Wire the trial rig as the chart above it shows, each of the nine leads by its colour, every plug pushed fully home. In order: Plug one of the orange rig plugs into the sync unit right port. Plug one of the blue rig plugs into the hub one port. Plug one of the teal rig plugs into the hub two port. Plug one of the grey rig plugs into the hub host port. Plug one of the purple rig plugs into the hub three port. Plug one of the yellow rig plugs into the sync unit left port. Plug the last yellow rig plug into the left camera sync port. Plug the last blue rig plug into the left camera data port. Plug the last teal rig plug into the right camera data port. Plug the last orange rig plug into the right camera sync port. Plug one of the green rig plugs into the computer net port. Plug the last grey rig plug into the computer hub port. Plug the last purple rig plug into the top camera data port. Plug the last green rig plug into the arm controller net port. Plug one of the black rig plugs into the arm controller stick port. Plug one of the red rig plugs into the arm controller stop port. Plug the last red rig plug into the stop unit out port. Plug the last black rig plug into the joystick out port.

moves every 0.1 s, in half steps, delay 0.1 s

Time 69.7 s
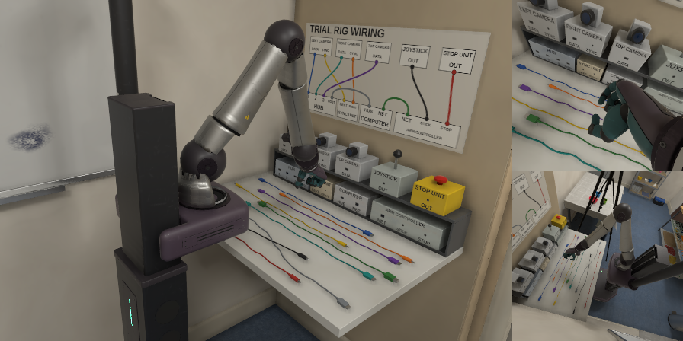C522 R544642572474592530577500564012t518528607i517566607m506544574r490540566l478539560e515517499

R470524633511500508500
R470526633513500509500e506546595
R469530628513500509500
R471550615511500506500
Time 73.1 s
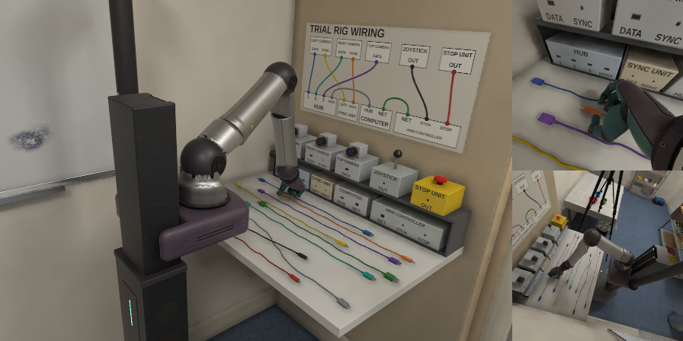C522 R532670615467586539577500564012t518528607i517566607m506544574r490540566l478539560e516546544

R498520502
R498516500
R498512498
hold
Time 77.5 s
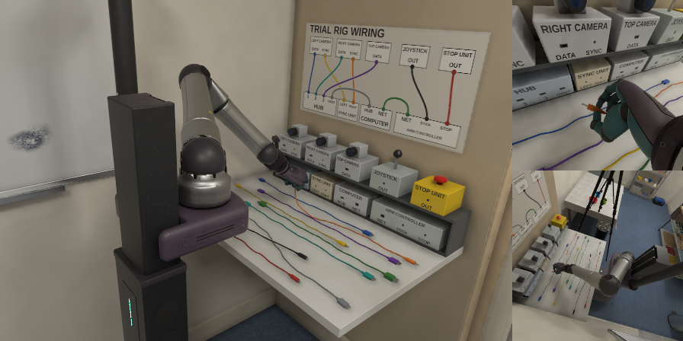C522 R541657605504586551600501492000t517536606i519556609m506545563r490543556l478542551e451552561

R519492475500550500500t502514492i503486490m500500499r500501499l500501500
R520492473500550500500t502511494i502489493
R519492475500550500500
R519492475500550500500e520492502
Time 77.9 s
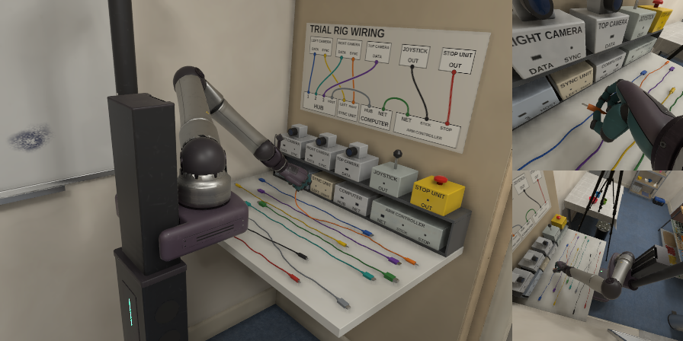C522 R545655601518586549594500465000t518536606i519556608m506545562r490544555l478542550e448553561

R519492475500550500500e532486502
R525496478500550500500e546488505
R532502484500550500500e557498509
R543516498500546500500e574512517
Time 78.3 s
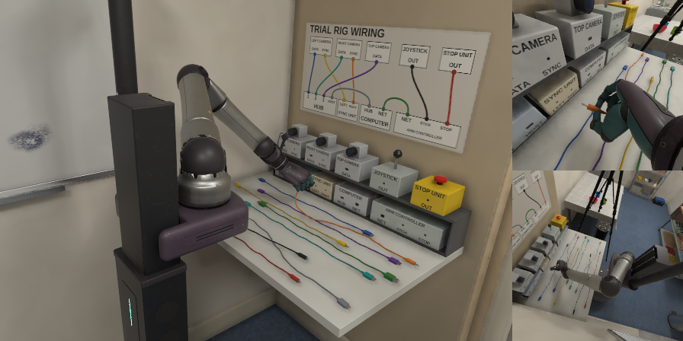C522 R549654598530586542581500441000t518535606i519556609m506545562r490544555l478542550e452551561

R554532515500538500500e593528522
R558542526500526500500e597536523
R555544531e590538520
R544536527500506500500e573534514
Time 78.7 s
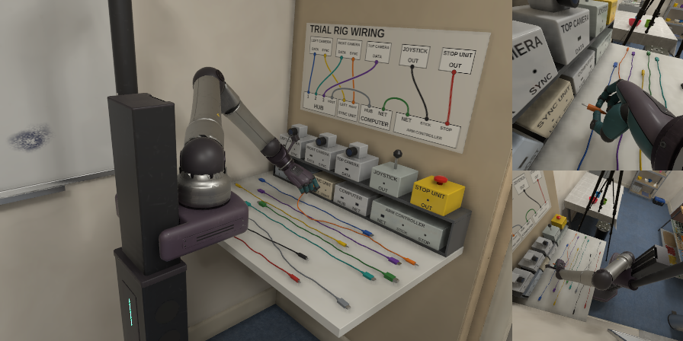C522 R557659599539586534565500424000t518535606i519556609m506545562r490544555l478542550e465554564

R532528523e555528509
R520518514
R511510506
hold
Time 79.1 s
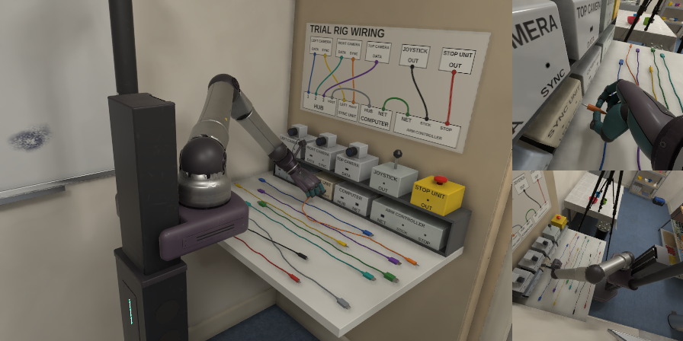C522 R563664603540586532563500423000t518535606i519556609m506545562r490544555l478542550e475559566

hold
hold
hold
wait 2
R506498499495498507500e534490492
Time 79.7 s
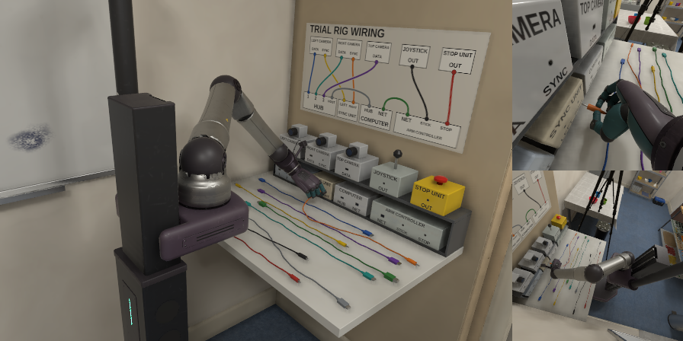C522 R564665603540586533563500423000t518535606i519556609m506545562r490544555l478542550e475560566

R510498500489498514500
R514498501489498514500e566484484
R512498500e551490488
R508498502e536494491
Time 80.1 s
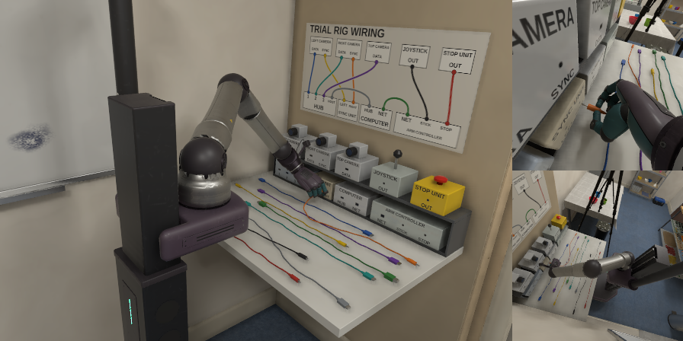C522 R565665604534589529564500423000t518535606i519556609m506545562r490544555l478542550e482558565

R506498503e525498495
R507496504e524500494
R507496504e521500496
hold
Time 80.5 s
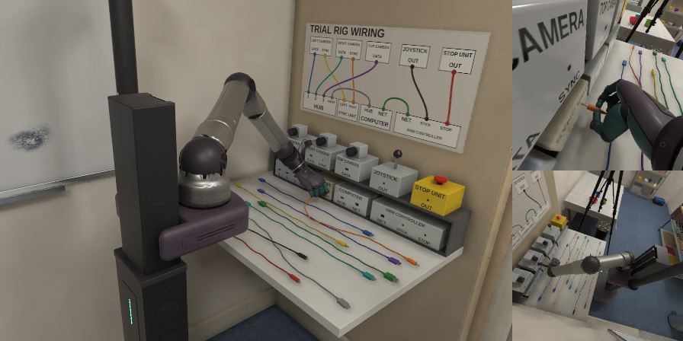C522 R566665604534590528564500423000t518535606i519556609m506545562r490544555l478542550e487557563

hold
Rt502512494i502488492m500500501r500500501l501499500
Rt503515492i503486490
Rt503517490i503484488
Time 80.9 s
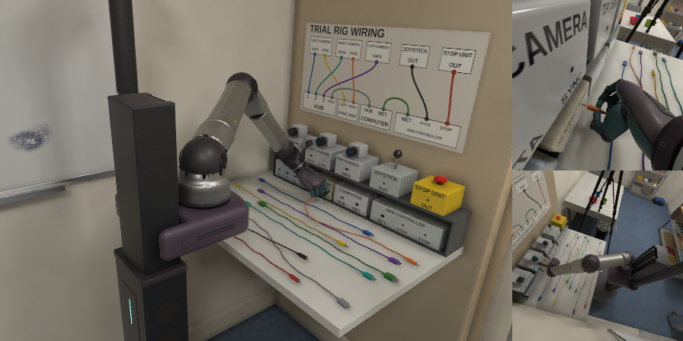C522 R566665605534590528564500423000t518535606i519556608m506545562r490544555l478542550e488557563

Rt502515492i503486490
Rt502511494i502489493r500500499
Rt503513493i503487491
Rt502515491i502484488
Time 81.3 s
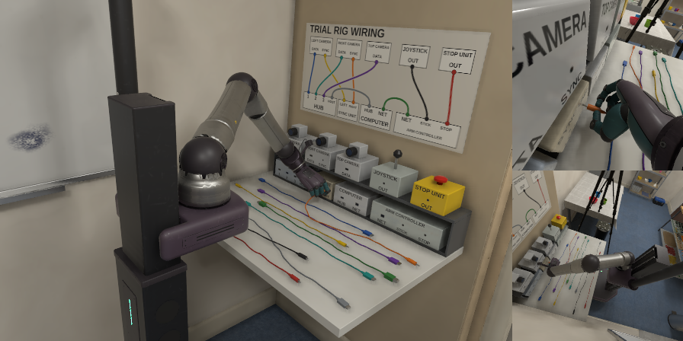C522 R567665604534590528564500423001t519535606i523557609m506545563r490544556l478542550e488557563

Rt502518490i500481486
Rt503517490i503483488
Rt503512494i503487492m500500499l500501500
R500498498t502511495i502489493
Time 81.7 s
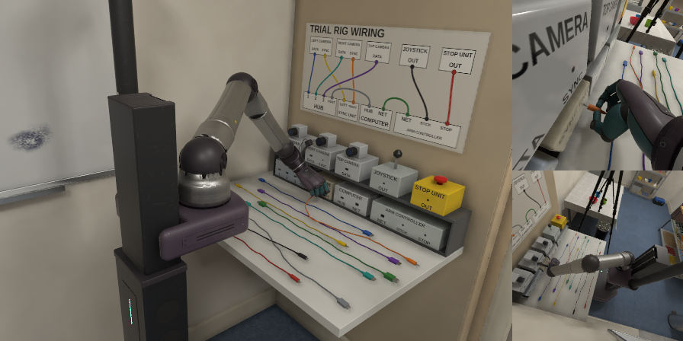C522 R566665605534590528564500423000t518536606i519556608m506545563r490543555l478542550e488557563

hold
hold
Rt503514493i502485490m500500501
Rt503515491i502484488
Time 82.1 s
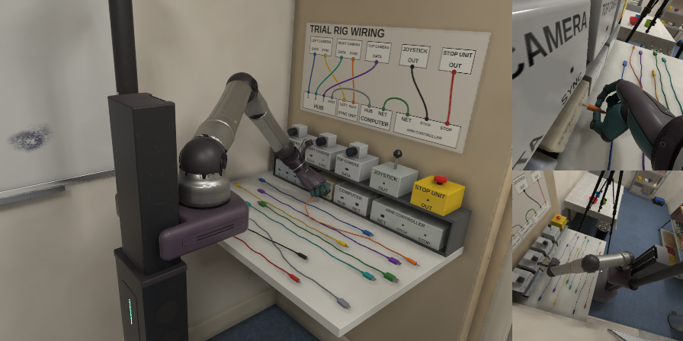C522 R567665605534590528564500423000t518536606i521556609m506545562r490544555l478542550e488557563

Rt503518490i502482487
Rt503514492i503486490
R503498496506500503500t502511495i502489493m500500499
R504496499516500511500t503513493i503486491e535476478
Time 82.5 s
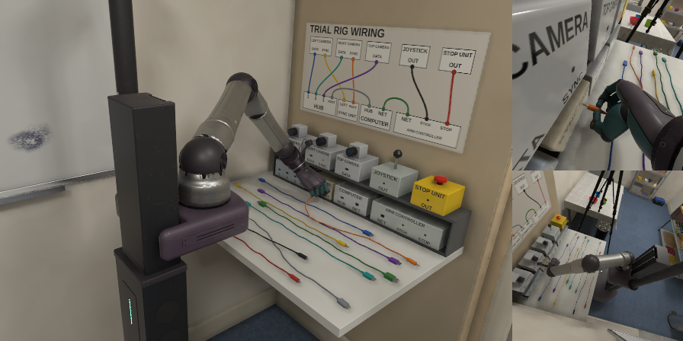C522 R566665605534590528564500423000t518536606i519556608m506545563r490544555l478542550e488557563

R506496499527500520500t503515491i503484489
R508496502534500525500t503518490i503482487m500500501
R508496500538500526500t504520488i505481486
R510496502540502526500t504522486i505479484e574460447
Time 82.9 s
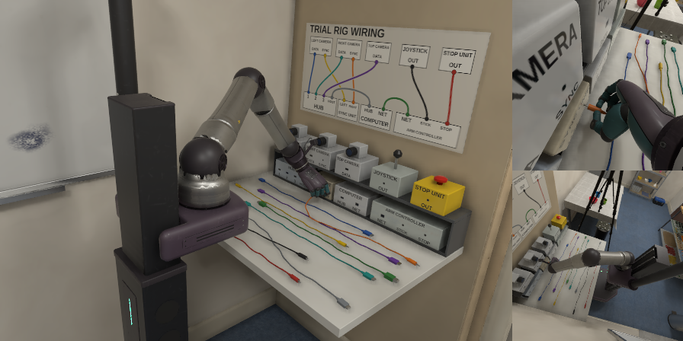C522 R567665605525588540563516424000t518536606i518556608m506545562r490544555l478542550e494552559

R510496502534502523500t504523485i505478483e571468451
R508496502524502515500e554480462
Re529490479
hold
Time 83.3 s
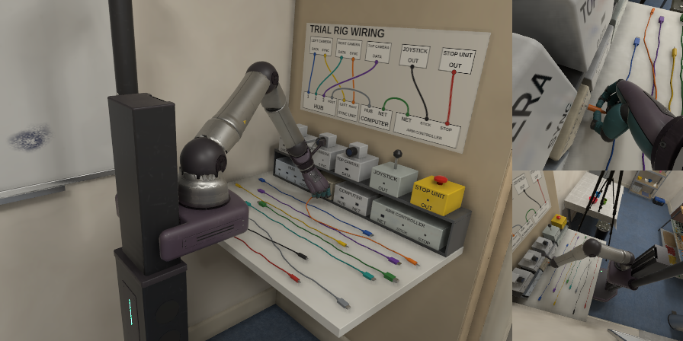C522 R567664606516583554560535428000t517536606i519556609m506545563r490544555l478542550e504547552

hold
hold
R504496501491500492500
R506494503481500482500
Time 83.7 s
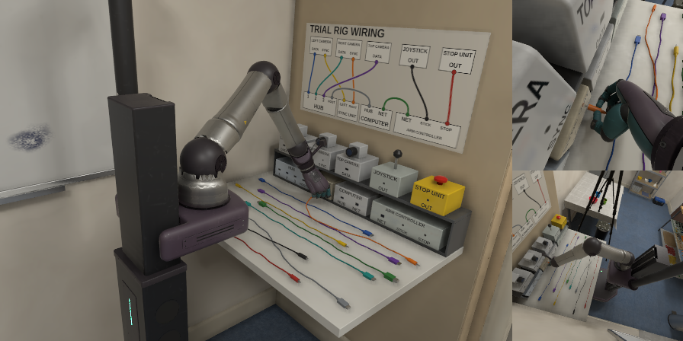C522 R567664606516582555560537429000t517536606i519556608m506545563r490544555l478542550e505546551

R505494505472500474500
R507494505471500470500
R507494505469500470500
R507494507469500470500e449550543
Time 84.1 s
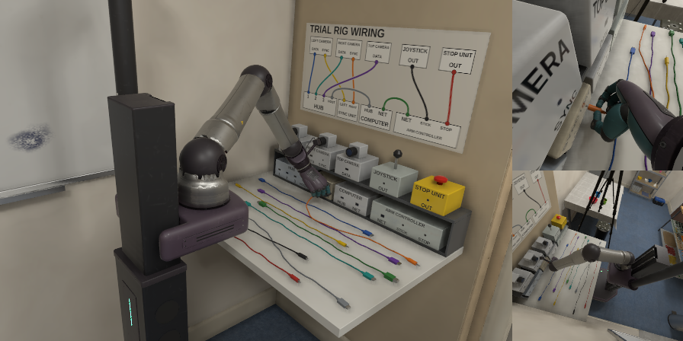C522 R567664606526586543563519425000t517536606i519556609m506545563r490544555l478542550e499550556

R507494507467500469500
R505494507467500469500
R505494507467500471500
R505494507469500471500
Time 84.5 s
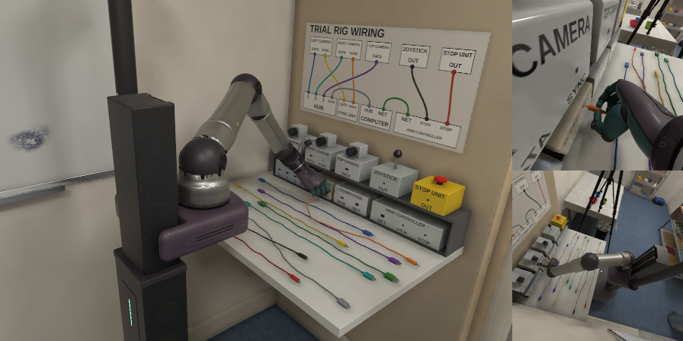C522 R568664606540588527564495424000t516536606i519556609m506545563r490544555l478542550e492557562

R505496507478500479500
R505496505
hold
hold
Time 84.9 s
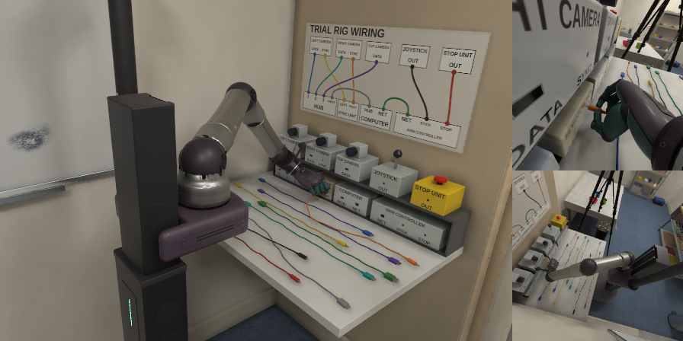C522 R568664606548586517563479425000t516536606i518556609m506545563r490544555l478542550e488565566

hold
R506494503511500506500
R507494504521500516500
R508494502530498524500
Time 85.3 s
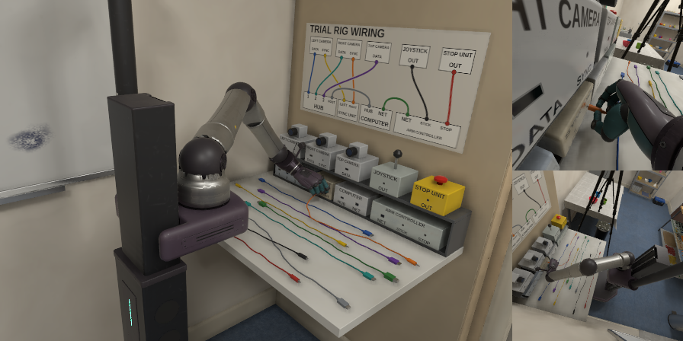C522 R568664606548586518563481424000t516536606i518556609m506545563r490544555l478542550e488565566

R508496502533498527500
R508496502535498527500e537448468
R508496502535500527500e539452467
R508496502535500527500e544456464
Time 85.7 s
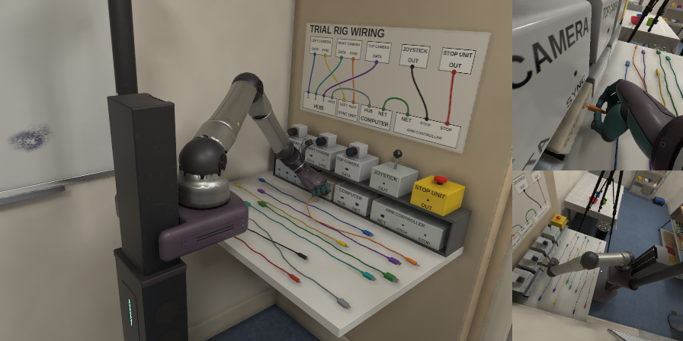C522 R568664606535587533564503423000t516536606i518556609m506545563r490544555l478542550e493557561

R508496502535500527500e551458459
R508496502535500529500e556462456
R506496499533500527500
R506496499525500519500
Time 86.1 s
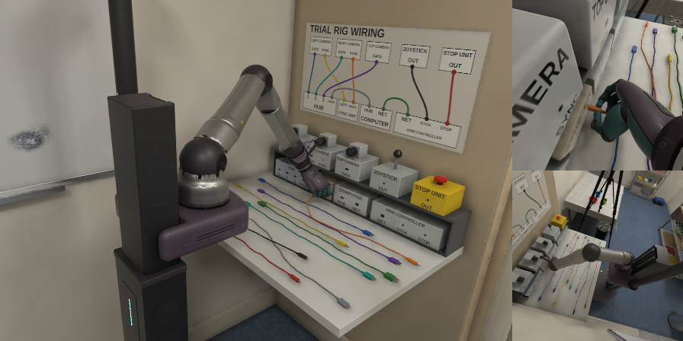C522 R568664607522584549562527426000t516536606i519556609m506545563r490544555l478542550e499550556

hold
Rt506523485
hold
hold
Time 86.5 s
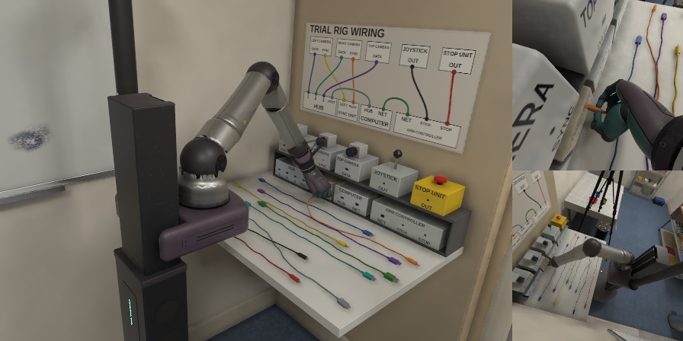C522 R568664607517581556560537428000t516536606i519556609m506545563r490544555l478542550e504547552

R506494501491498492500
R506494503481500484500
R505494505472500476500
R507494505469500473500
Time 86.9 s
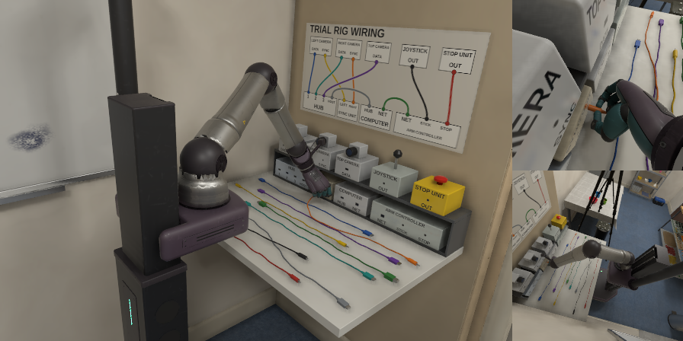C522 R568664607520583551561530427000t517536606i519556609m506545563r490544555l478542550e503548553

R507494507467500471500
R507494507467500471500
R507494507467500471500
R507494507467500471500
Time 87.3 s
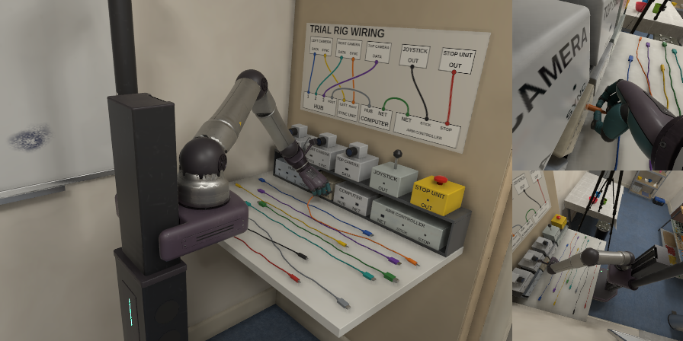C522 R569664607533588535564507423000t517536606i518556609m506545563r490544555l478542550e496554559

R507494507467500469500e459562535
R507494507469498471500e461564533
R507494507478498479500e471550525
R507494505486498487500e487532514
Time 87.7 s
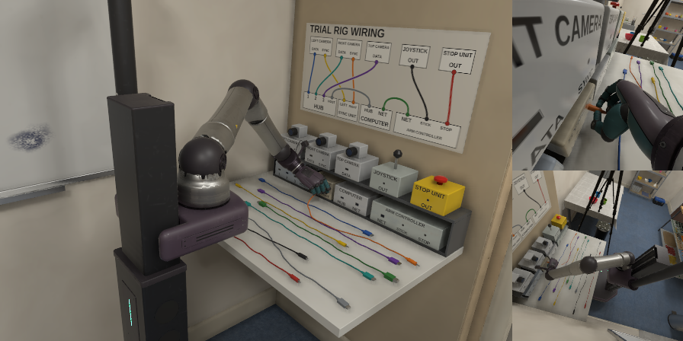C522 R569664607546587520563484424000t517536606i518556609m506545563r490544555l478542550e490562565

hold
hold
hold
hold
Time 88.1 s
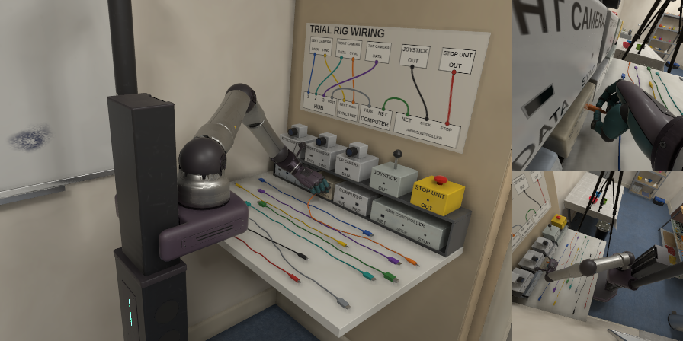C522 R569664607549586516563478425000t517536606i518556609m506545563r490544555l478542550e488566566

R509494504511500506500
R509494504520500514500
R511494504528500522500
R511494504530498522500
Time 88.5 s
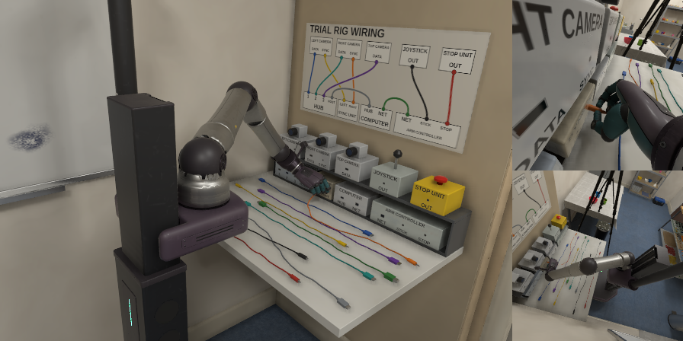C522 R569664607545587521563485424000t516536606i518556609m506545563r490544555l478542550e489564565

R511494504523498517500
hold
R509494506
hold
